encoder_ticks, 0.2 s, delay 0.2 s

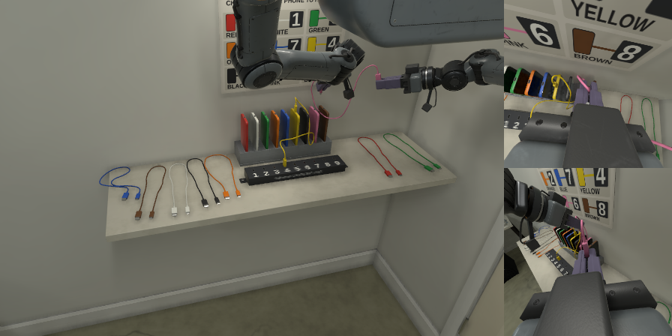R joints -15 29 12 95 -56 12 12, 445 -271 1068, 63 72 -29, 75 -66 1, 7. L joints 35 -3 -79 70 28 -68 53, 543 -117 1037, 71 -1 -71, -1 -100 0, 6. Torso joints 749. Base. Camera -553 434 1514, 80 -23 -56, -27 -96 1
1874,2374,2184,3123,1409,2182,2183,7,2451,2017,1145,2843,2362,1273,2654,6,749,0,0,2048

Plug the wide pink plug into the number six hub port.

1840,2298,2287,3296,1503,2025,2323,0,2459,2019,1128,2848,2375,1267,2655,0,748,0,0,2048
